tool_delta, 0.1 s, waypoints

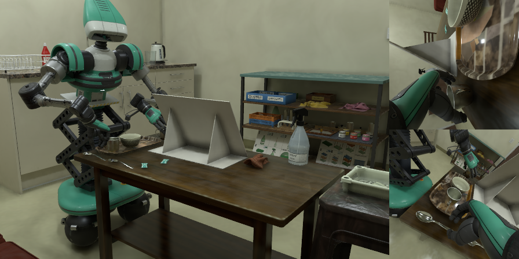R -421 411 1512, -12 99 9, 62 0 78, 22, tips 15 28 124, 24 65 125, 6 65 126, -10 40 66, -22 39 60. L -157 427 1848, 64 74 21, -32 0 95, 83, tips 15 2 125, 24 -96 125, 6 -96 125, -10 -40 66, -21 -39 60. Base. Camera 1092, 0 22 98, 100 0 0

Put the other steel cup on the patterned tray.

R500500500500500500501t500500500i500500500m500500499r500500500l500500500 L500500502500500500499t501500500i500500500m500500500r500499500l500500499 B500500500
